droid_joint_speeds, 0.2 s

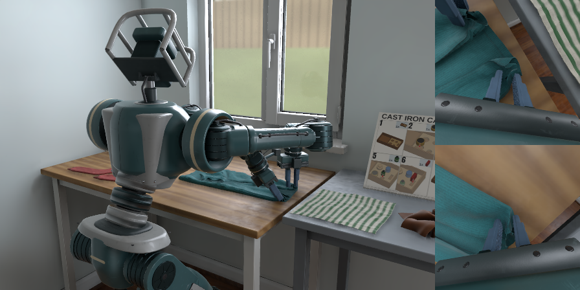R joints 90 44 -99 87 -90 80 -7, 518 -245 777, 1 0 -100, 76 -65 1, 21. L joints 91 -21 -106 82 61 -61 74, 373 -260 779, 40 -36 -85, -66 -75 1, 21. Torso joints 261. Base. Camera -810 -861 1291, 78 57 -24, 59 -81 -1

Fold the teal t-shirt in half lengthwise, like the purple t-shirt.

[0.00, -0.02, 0.00, -0.02, 0.03, 0.03, -0.01, 0.86, 0.01, 0.02, -0.02, 0.03, -0.03, -0.01, 0.02, 0.86, 0.000, 0.000, 0.000, 0.00]
